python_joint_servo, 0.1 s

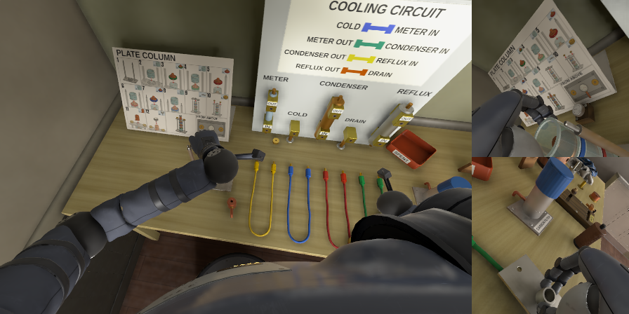R joints -47 36 16 109 1 -84 117, 151 -553 43, -2 -5 -100, -31 -95 5, 16, tips 15 33 123, 24 64 125, 6 64 125, -10 41 57, -22 40 52. L joints 38 9 -76 104 -12 -100 68, 472 -26 188, 22 19 -96, -98 2 -22, 49, tips 15 -14 124, 24 -77 125, 6 -78 125, -10 -42 56, -22 -41 51. Torso joints 858. Base. Head -15 60. Camera 115 -19 753, 49 -13 -86, -27 -96 0
right.servo_j([-0.814, 0.624, 0.273, 1.907, 0.012, -1.458, 2.041])
right.gripper.move(0.016)
right.move_thumb(0.015, 0.033, 0.123)
right.move_index(0.024, 0.064, 0.125)
right.move_middle(0.006, 0.064, 0.125)
right.move_ring(-0.010, 0.041, 0.057)
right.move_little(-0.022, 0.040, 0.052)
left.servo_j([0.661, 0.157, -1.328, 1.821, -0.204, -1.748, 1.185])
left.gripper.move(0.049)
left.move_thumb(0.015, -0.014, 0.124)
left.move_index(0.024, -0.077, 0.125)
left.move_middle(0.006, -0.078, 0.125)
left.move_ring(-0.010, -0.042, 0.056)
left.move_little(-0.022, -0.041, 0.051)
torso.move(0.858)
base.move(0.000, 0.000, 0.000)
head.move(-0.268, 1.040)

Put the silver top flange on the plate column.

right.servo_j([-0.836, 0.632, 0.279, 1.931, 0.011, -1.449, 2.029])
right.gripper.move(0.001)
right.move_thumb(0.017, 0.053, 0.116)
right.move_index(0.022, 0.052, 0.121)
right.move_middle(0.006, 0.055, 0.121)
right.move_ring(-0.010, 0.042, 0.056)
right.move_little(-0.021, 0.040, 0.052)
left.servo_j([0.660, 0.158, -1.328, 1.822, -0.205, -1.747, 1.186])
left.gripper.move(0.034)
left.move_thumb(0.015, -0.025, 0.123)
left.move_index(0.024, -0.071, 0.125)
left.move_middle(0.006, -0.073, 0.124)
left.move_ring(-0.011, -0.042, 0.056)
left.move_little(-0.021, -0.040, 0.052)
head.move(-0.270, 1.038)
